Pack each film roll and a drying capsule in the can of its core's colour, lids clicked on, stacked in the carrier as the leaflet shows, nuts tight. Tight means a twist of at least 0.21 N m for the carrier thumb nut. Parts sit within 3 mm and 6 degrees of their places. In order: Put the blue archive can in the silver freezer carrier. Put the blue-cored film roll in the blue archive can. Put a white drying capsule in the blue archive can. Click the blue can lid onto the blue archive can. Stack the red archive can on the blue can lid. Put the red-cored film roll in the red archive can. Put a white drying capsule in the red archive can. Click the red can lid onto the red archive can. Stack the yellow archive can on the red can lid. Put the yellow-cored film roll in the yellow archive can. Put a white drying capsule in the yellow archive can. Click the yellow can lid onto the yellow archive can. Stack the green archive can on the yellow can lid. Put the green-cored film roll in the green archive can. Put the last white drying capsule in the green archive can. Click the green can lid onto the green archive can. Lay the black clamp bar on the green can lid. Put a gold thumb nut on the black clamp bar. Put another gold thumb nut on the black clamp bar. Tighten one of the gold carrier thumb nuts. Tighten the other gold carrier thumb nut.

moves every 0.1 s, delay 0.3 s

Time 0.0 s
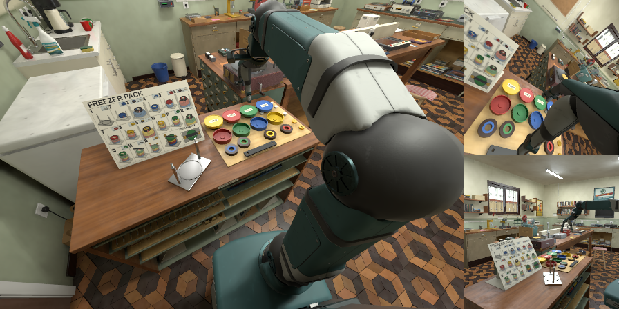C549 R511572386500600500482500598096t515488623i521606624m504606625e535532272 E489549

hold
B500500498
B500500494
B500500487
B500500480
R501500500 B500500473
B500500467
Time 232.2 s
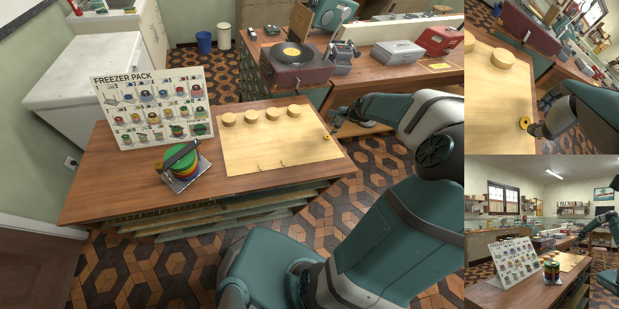C556 R609631370500600500542500591038t515520625i521573626m504573626e567539271 E530556

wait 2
R500508500
R500517500
R500523501
R499524501
R499522500
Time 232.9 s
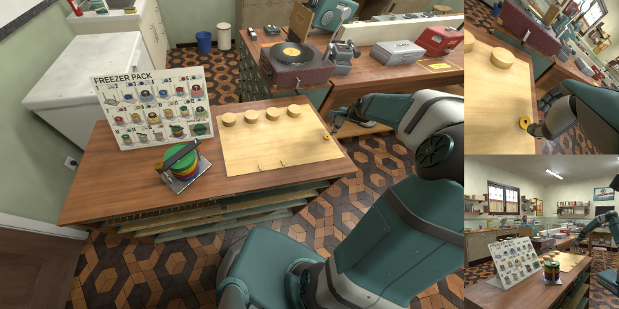C556 R609632370500600500542500591038t515520625i521573626m504573626e568539271 E530556

R500517499
R500509500
hold
R500500500
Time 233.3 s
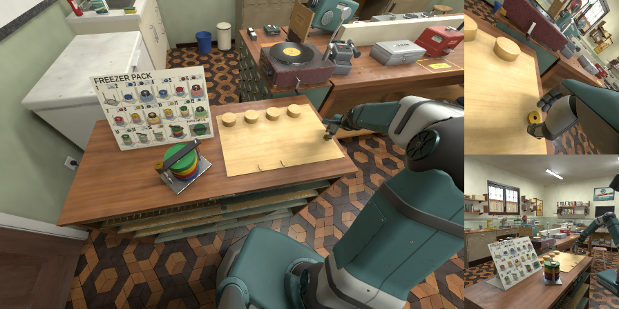C556 R609642371500600500542500591038t515520625i521573626m504573626e569542275 E530556

hold
Rt500506500i500493500m500494500
hold
Rt500506500i500493500m500494500
Rt500505500i500493500m500494500
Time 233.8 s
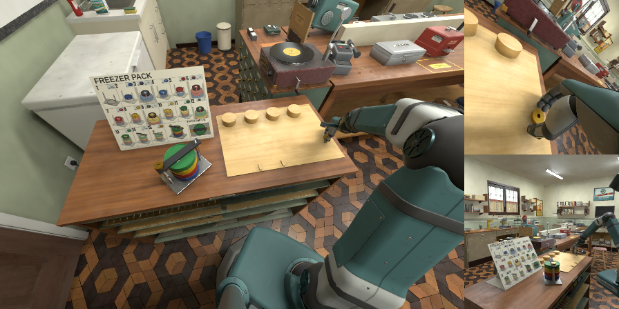C556 R609644371500600500542500591038t515520625i521573626m504573626e570543276 E530556

Rt500501500i500493500m500494500
Ri500498499m500497499
Rt500507498i500495498
Rt501514497i500494498
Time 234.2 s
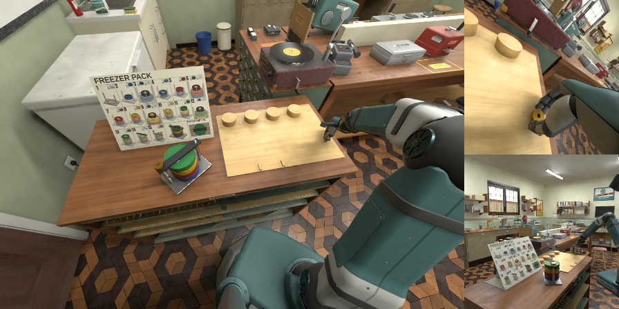C556 R609644371500600500542500591024t515526625i521565626m504565626e570542276 E530556

R500498500t502517495i500491497m500497498
R500487500t502515496m500496498
R499475500i499489497m500495498
R491466502500498500500
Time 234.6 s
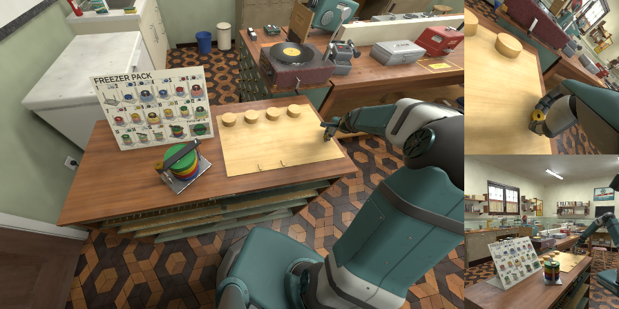C556 R609644371500600500542500591023t515527625i521564626m504565626e570542276 E530556

R480465506500496500500
R466474510500493500500
R453483513500490500500
R447489513500489500500
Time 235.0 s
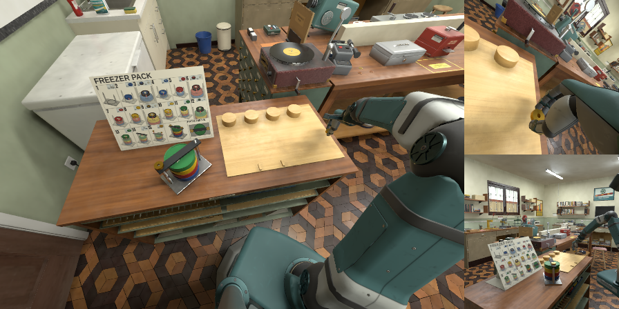C556 R606633371500600500540500592022t515527624i521564626m504564625e567540272 E530556

R445490511500490500500
R444490508500490501500
R443490506500489501500
R443491504500489500500
